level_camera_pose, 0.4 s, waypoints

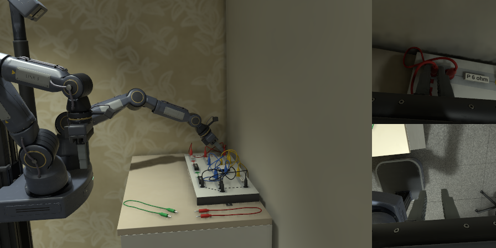R -304 306 992, 0 100 0, 8 0 -100, 25. L 170 511 1807, 64 76 12, 18 0 -98, 11. Base. Camera 1371, -1 20 98, 100 3 0
R424577498500600500508500400025 L543628702564576512518500402011 B500500500

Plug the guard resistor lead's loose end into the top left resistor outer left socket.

R424576498 L541633701560579511518500402000
